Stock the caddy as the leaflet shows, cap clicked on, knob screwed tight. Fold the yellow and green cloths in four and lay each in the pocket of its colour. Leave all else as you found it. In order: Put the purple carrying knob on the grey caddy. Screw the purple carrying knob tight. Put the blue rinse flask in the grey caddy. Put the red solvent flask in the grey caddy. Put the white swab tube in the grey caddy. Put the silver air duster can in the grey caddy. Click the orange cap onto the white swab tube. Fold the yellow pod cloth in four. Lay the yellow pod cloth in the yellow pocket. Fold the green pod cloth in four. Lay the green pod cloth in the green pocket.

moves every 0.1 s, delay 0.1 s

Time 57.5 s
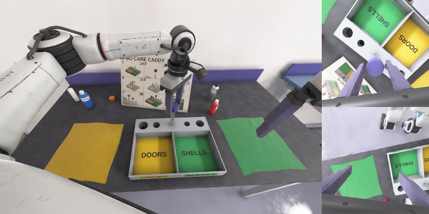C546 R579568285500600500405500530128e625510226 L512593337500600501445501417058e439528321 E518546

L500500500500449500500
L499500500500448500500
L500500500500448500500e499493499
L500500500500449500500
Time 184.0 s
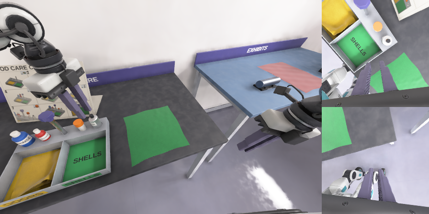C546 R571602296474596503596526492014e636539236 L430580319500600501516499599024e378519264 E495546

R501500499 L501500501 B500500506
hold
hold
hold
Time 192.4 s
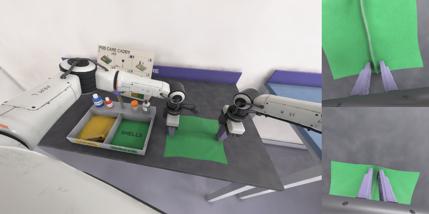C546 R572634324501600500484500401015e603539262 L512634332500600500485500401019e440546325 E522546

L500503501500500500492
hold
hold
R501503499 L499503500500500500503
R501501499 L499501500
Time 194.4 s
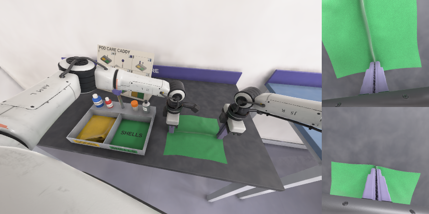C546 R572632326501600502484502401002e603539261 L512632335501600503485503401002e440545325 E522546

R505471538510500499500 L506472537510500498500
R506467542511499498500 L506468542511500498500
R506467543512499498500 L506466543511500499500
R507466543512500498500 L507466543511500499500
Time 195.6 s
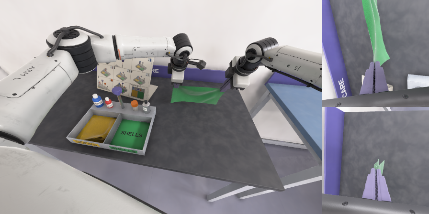C546 R579595373506589545487545412002e591529270 L519595381507589545487546412002e445529325 E522546

R496523475500500500500 L496524475e492504501
R495528467498500501500e522499484 L494529467498500500500
R495529463497500501500 L494529463497500501500
R494526461497500501500 L494527462497500501500
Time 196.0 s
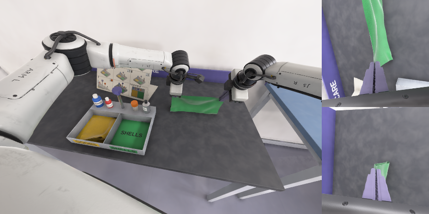C546 R577605362507589545487546412002e599529264 L517605370507589545487545412002e441530325 E522546

R494526459497500501500 L494526460497500501500
R494525460497500500500 L493525460497500501500
R494525460496500500500 L493524460497500500500
R494525460496500501500 L494524460497500500500
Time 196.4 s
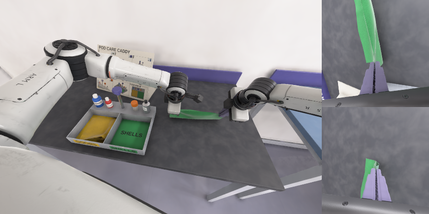C546 R575616344506591542486542410002e608530257 L515616353506591541486542410002e438535325 E522546

R494525459497500501500 L494525459496500501500
R494524460497500500500e511505487 L494524460497500501500e503509500
R494523462497500500500e509504489 L494523462497500501500
R495519469497500500500 L495519469
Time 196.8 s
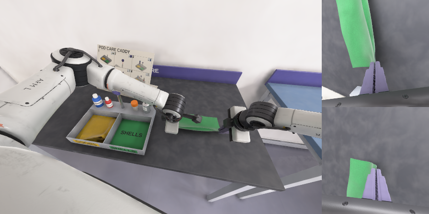C546 R572626327506592538486538409002e613532251 L512626335506592538486538409002e438539325 E522546

R496514477e506509493 L497514477498500500500
R498508488e504508495 L498507488
R499503497499500501500e502505498
R500500500e500502500 L500501500
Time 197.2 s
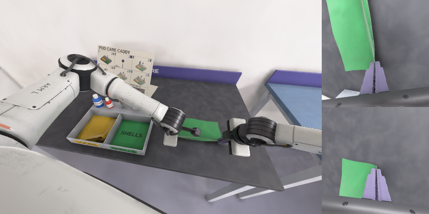C546 R571632318505593536486536408002e616536248 L511632327506593536486536408002e440543325 E522546

hold
hold
R500500500500500500522 L500499500500500500522
hold
hold
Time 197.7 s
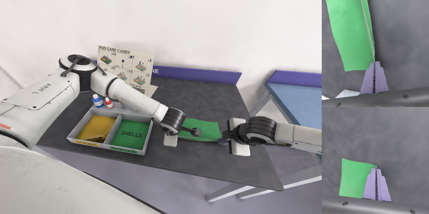C546 R571632318505594535486535408002e616537247 L511632327505593535486536408002e440543325 E522546

hold
hold
hold
hold
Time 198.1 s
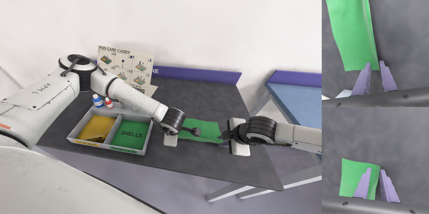C546 R571632318505594535486535408024e616537247 L511632327505593535486536408024e440543325 E522546

hold
R500491499 L499490496
R500480497 L499479492500499500500
R500468494498500500500 L499476491499493499500
R501460493494500500500e502475494 L499480492497487498540
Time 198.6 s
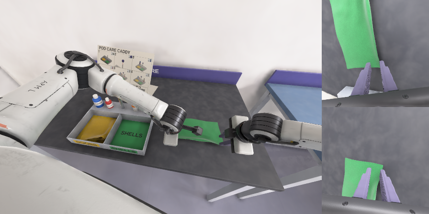C546 R571626317505594535486535407024e617535246 L511626325505593535488536407024e440541325 E522546

R504456493492500501500e501472493 L504484497496484498540
R508454493491500502500 L508488501496482498540
R515455493490500502500 L513493505496482498540
R520457494490500501500 L514498507496482497540
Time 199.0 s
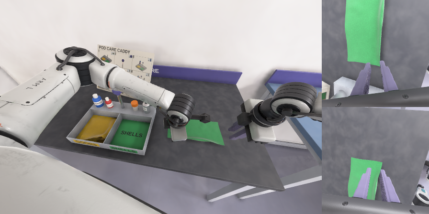C546 R574606314503597524485524404024e618524243 L513619324500595531513530406037e442539325 E522546

R526461495490500501500 L514501508496482497525
R530464496490500501500 L515501508497482497500
R533469498491500501500 L516500508497482497500
R533473499491500501500 L515499509497482497500
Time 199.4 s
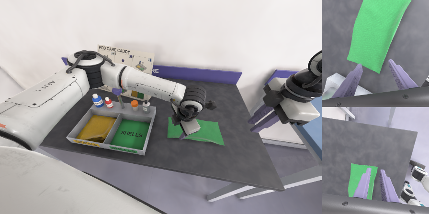C546 R585589312501600510485510402024e619517239 L520619327497597525539524411072e448541325 E522546

R527480499493500501500 L514500509496482497500
R518486500496500500500 L515500508496483497500
R510493500498500499500 L515500508497483497500
L516499508497482497500
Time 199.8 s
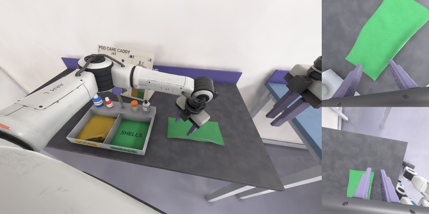C546 R596581312500600501485501401024e618515239 L526619331495598517563517424072e454543324 E522546

L516500508497482497500
L515500508497482497500
L515500508496482497500
L516499508496482497500
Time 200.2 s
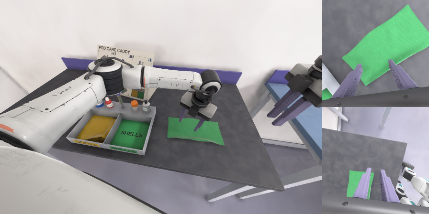C546 R596581312500600501485501401024e617515240 L533619335495599510582510444072e461545322 E522546

L516499508497482497500
L515500509497482497500
L514504508497483496500
L513507506497484497500
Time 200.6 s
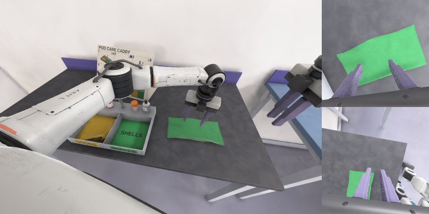C546 R596581312501600501485501401024e617515240 L540619338497600503595504468072e468546320 E522546

L508509504498487498500
L504509502499492498500
L501506500500496499500
L500502500
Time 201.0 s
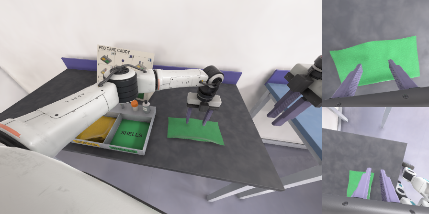C546 R596581312501600501485501401024e617515240 L542623340500600500599500484072e471549318 E522546

hold
hold
hold
L500510497500499500500
L500519494
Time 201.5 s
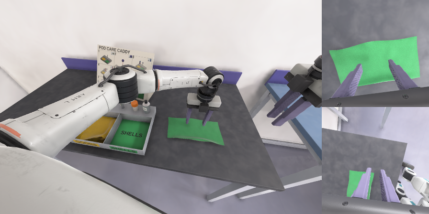C546 R596581312500600501485501401024e617515240 L543623339500600500599500485072e471549318 E522546

L500522494500499500500
L500519495
L500515497
L500511499
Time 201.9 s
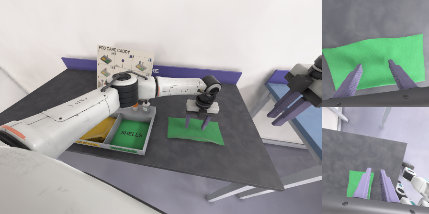C546 R596581312500600501485501401024e617515240 L543631337500600500599500487072e471553317 E522546

L500506500
hold
hold
L499503500500500500490
L499503500500500500490
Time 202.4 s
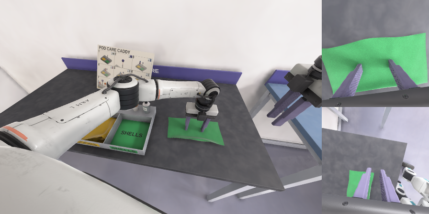C546 R596581312500600501485501401024e618515240 L543634337500600500599500487072e471555317 E522546

L499503500499500500490
hold
L500503500500499500490
L500503500500499500490
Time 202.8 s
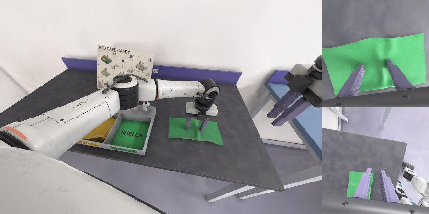C546 R596581312500600501485501401024e618515240 L543634337500600500599500487063e471555317 E522546

L500503500500500500490
hold
hold
L499503500500500500490
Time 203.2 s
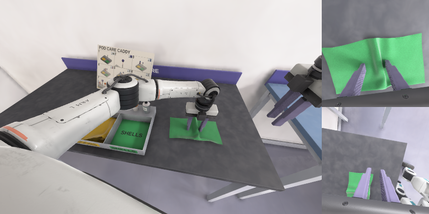C546 R596581312500600501485501401024e618515240 L543634337500600500599500487053e471555317 E522546

L499503500500500500490
L499503500500500500490
L500503500499500500490
L500503500499500500490
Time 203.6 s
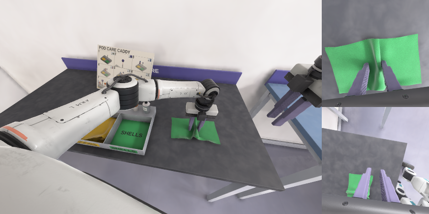C546 R596581312500600501485501401024e618515240 L543634337500600500599500487033e471555317 E522546

L500503500500500500490
hold
hold
L499500500
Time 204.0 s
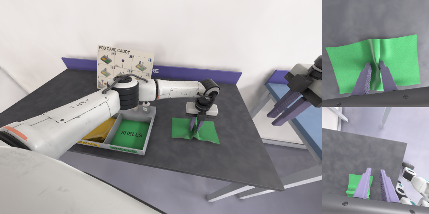C546 R596581312500600501485501401024e618515240 L543634337500600500599500487024e471555317 E522546

L499498500500500500490
L500498500500500500490
L500499500500500500493
L500499500500500500493
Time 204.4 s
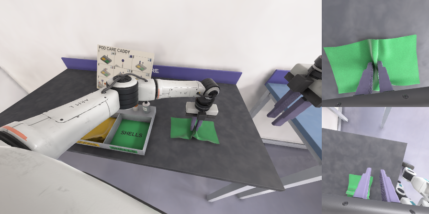C546 R596581312500600501485501401024e617515240 L543633337500600500599500487005e471554317 E522546

L500500500
L500500500500500500495
hold
hold
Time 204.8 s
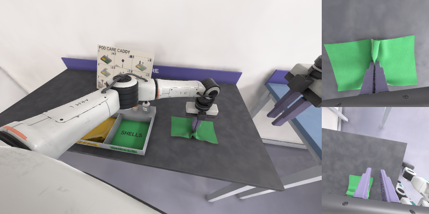C546 R596581312500600501485501401024e617515240 L543633337500600500599500487002e471554317 E522546

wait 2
L500491500
L500480500
L500470500
L500463500
